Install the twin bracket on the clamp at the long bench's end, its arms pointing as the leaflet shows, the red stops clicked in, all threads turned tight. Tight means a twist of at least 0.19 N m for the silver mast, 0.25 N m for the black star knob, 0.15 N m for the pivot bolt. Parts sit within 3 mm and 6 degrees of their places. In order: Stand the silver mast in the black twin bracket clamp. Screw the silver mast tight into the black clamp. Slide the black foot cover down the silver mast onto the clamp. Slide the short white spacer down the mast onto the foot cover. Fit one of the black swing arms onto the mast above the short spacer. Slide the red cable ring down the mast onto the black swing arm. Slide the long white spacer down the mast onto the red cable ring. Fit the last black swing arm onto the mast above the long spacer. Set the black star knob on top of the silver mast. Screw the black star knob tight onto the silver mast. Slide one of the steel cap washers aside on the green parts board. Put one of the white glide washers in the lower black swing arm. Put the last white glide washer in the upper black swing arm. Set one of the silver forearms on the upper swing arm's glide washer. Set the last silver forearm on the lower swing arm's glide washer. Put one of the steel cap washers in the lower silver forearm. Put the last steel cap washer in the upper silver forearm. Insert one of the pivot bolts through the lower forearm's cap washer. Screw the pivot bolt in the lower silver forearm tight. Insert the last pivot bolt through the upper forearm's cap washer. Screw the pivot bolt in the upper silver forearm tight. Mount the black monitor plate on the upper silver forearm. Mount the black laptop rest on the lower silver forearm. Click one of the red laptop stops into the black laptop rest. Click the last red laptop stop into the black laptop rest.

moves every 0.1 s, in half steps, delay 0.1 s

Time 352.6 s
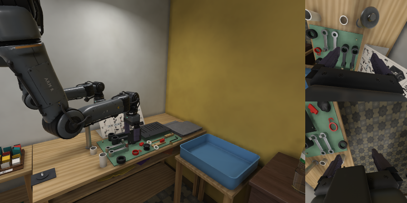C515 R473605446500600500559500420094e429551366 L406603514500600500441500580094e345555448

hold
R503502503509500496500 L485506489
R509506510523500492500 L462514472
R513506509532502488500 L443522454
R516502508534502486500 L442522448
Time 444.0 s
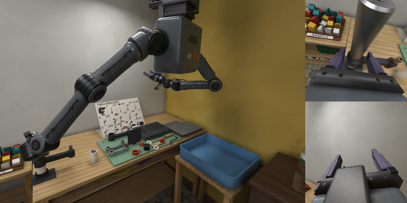C515 R488527592419461544550494586094e618543541 L354621425455557569583499555065e438521394

L530430464
L529430460
L527430460
L525432461
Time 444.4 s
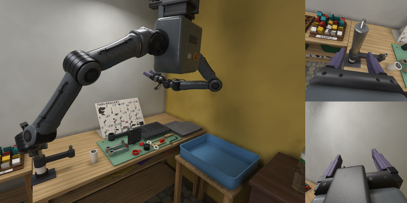C515 R488527592419461544550494586094e618543541 L360608417455557568583499555065e440507383

L522440466
L518450473
L511472485
hold
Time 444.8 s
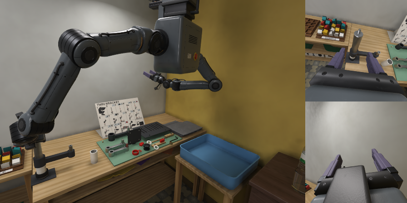C515 R488527592419461544550494586094e618543541 L365594410455557568583499555065e443493376

hold
hold
L500500502
L502504510502500501500
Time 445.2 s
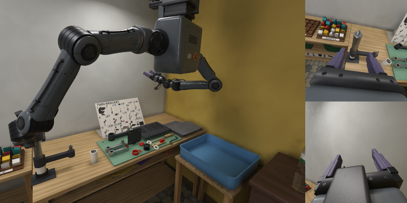C515 R488526592419461544550494586094e618543541 L365593409455557569583499555065e443492376

L510516531503502503500
L523532558506504507500
L537546586508504508500
L554556610511502510500
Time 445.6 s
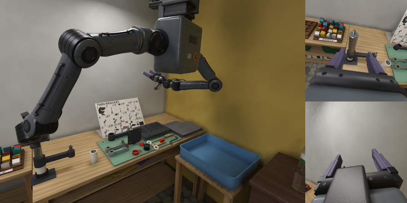C515 R488526592419461544550494586094e618543541 L367597416455554571584500554065e443495377

L568558627514500513500
L585556636515494513500e524576513
L597550635515488513500e538582511
L606540622513480509500e547586513
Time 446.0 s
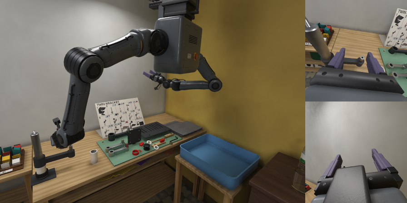C515 R488526592419461544550494586094e618543541 L382609443450543575584502554065e445509380

L605526608512474505500e557582513
L603518586506468501500e571580511
L600512562501462496500e583572511
L592506537498460492500e589562509
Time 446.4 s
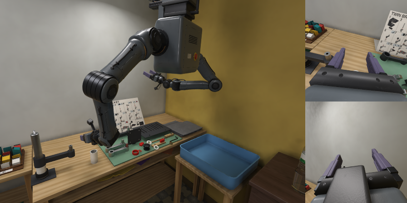C515 R488526592419461544550494586094e618543541 L406616466434535567572501570065e457527383

L582504515495462487500e590550507
L572502501492464483500e588538505
L561500489490468484500e581526505
L552502485490474484500e569518506
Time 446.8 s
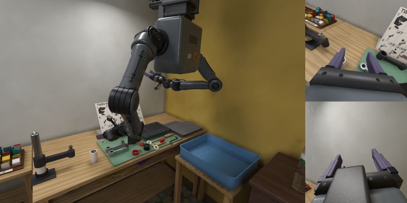C515 R488526592419461544550494586094e618543541 L426617470421546541545499589065e481539384

L541502484492480485500e554512503
L528500487496486491500e538506503
L515500492499492494500e521502503
hold
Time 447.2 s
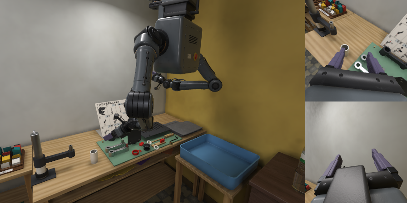C515 R488526592419461544550494586094e618543541 L434617467421554528533500594065e489541384

L500500500500500500500
hold
hold
L524518513500486500500
L549536525500474500494
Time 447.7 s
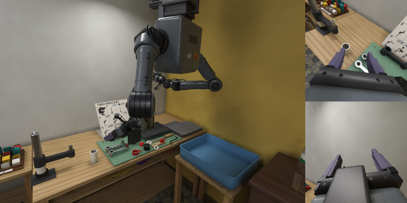C515 R488527592419461544550494586094e618543541 L434617467421555527532500595065e490541385

L568548535500468500500
L568548533500466500500
L573548538500476500500e595536600
L578550541498488500500e581520587
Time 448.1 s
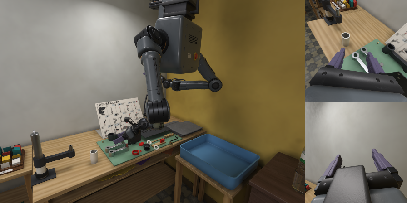C515 R488526592419461544550494586094e618543541 L447626473417555509510499599060e508553403

L578550532498494500500
L568544526
L559540523
L548536519500500500500
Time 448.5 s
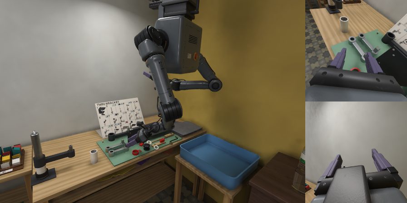C515 R488526592419461544550494586094e618543541 L463637480416555503504500600059e522556419

L528522514
L509508504
hold
hold
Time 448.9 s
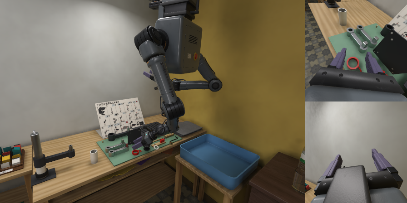C515 R488526592419461544550494586094e618543541 L470642483416554503504500600059e525557426

hold
hold
hold
L501528498
L501554498
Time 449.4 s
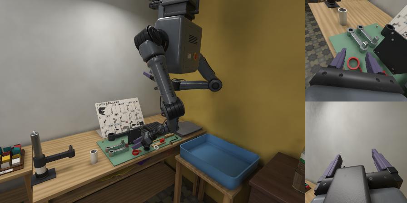C515 R488526592419461544550494586094e618543541 L470642483416555503504500600059e525557426

L500552500
L500538500
L500522500
hold
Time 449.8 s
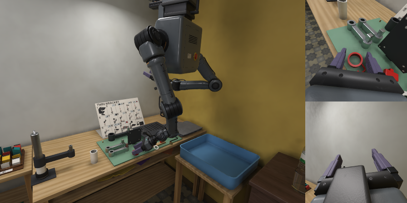C515 R488526592419461544550494586094e618543541 L470653482416554503504500600059e523559435

hold
hold
L500500500500502500495
hold
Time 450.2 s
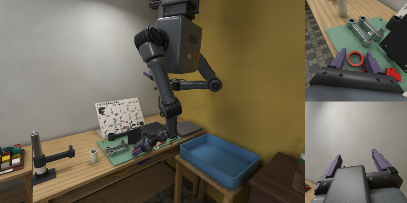C515 R488526592419461544550494586094e618543541 L470653483416555504504500600059e523559435

L500500498500500500495
hold
hold
L500500500500500500495
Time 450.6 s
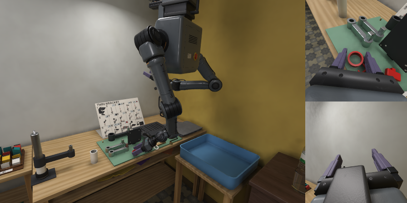C515 R488526592419461544550494586094e618543541 L470653482416555504505500600054e523559434

hold
hold
hold
L500500500500500500495
hold
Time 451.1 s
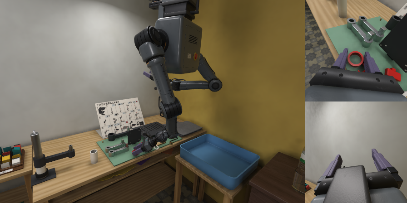C515 R488526592419461544550494586094e618543541 L470653482416555504505500600049e523559434

L500500500500500500495
hold
L500500500500500500495
L500500500500500500504
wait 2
L493478496
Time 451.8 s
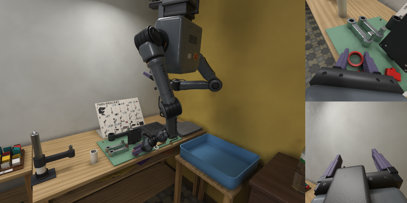C515 R488526592419461544550494586094e618543541 L470653482416555504505500600045e523559434

L479454491
L455446474
L433444463500500502500
L422444457
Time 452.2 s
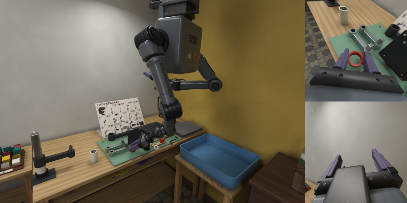C515 R488526592419461544550494586094e618543541 L463644479416555504505500600045e522557424

L420446458
L420446458
L422446457
L422446457
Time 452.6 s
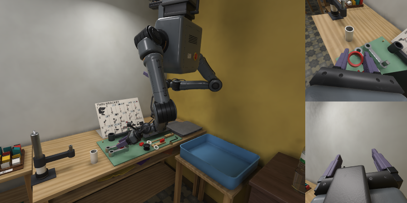C515 R488526592419461544550494586094e618543541 L443630468416554504505500600045e511553405

L420448458
L418448458
L418448458
L418450458
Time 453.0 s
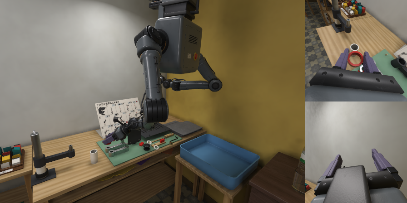C515 R488526592419461544550494586094e618543541 L428620460416554504505500600045e503549396

L418452458
L418452458500498500500
L416452459
L416452459
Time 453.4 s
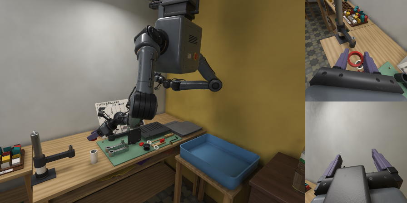C515 R488526592419461544550494586094e618543541 L409609451416554503504500600045e491542386

L416454459
L416456459
L416454459
L416454459
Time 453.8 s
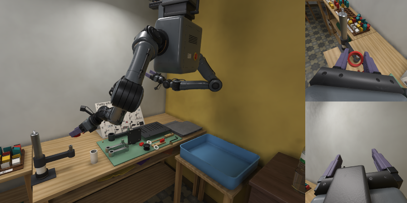C515 R488526592419461544550494586094e618543541 L388598441416554503504500600045e475527375

L414456461
L414456461
L412456460
L410460462
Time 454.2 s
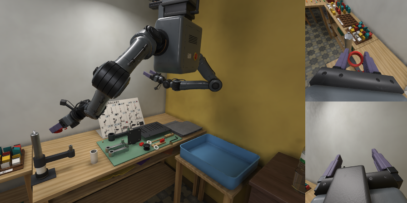C515 R488526592419461544550494586094e618543541 L371589434416554503504500600045e467517372

L411466466
L422476474
L438486480
L465494490
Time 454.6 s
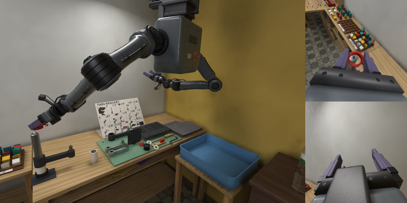C515 R488526592419461544550494586094e618543541 L353583427416554503504500600045e460511372

hold
hold
hold
hold
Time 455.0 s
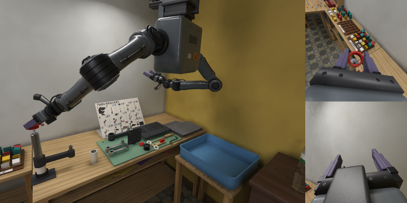C515 R488526592419461544550494586094e618543541 L350582427416554503504500600045e458512373

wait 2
L499520502500498500500
L497538503
L499536502500498500500
L500528500
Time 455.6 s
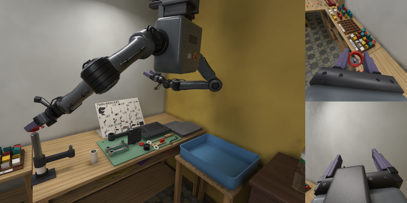C515 R488526592419461544550494586094e618543541 L350587427416554502503500600045e458515375

L500524500
L500520502
hold
hold
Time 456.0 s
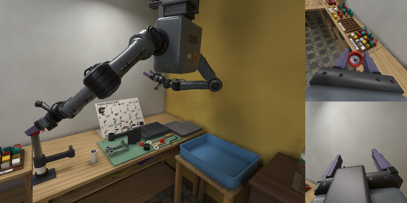C515 R488526592419461544550494586094e618543541 L350592427416554502502501600045e459519377

hold
hold
L500530500
L500562500
L504584501500502498504
